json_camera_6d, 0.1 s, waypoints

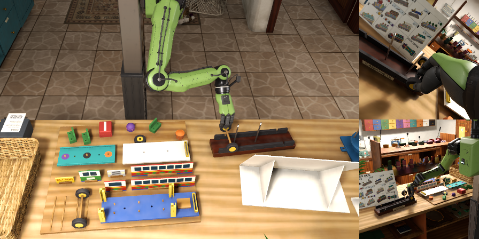R 205 16 1486, -2 76 65, 17 64 -75, 10, tips 15 33 125, 21 58 126, 4 58 125, -12 52 122. Base. Camera 1172, 4 -70 -72
{"arm": {"position": [0.205, 0.016, 1.486], "rotation": [0.984, -0.098, 0.146, 0.175, 0.642, -0.746], "gripper": 0.010, "thumb": [0.015, 0.033, 0.125], "index": [0.021, 0.058, 0.126], "middle": [0.004, 0.058, 0.125], "ring": [-0.012, 0.052, 0.122]}, "base": [0.000, 0.000, 0.000]}

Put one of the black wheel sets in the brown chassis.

{"arm": {"position": [0.204, 0.019, 1.491], "rotation": [0.982, -0.110, 0.155, 0.190, 0.643, -0.742], "gripper": 0.000, "thumb": [0.017, 0.053, 0.117], "index": [0.021, 0.046, 0.122], "middle": [0.004, 0.050, 0.121], "ring": [-0.012, 0.053, 0.122]}, "base": [0.000, 0.000, 0.000]}
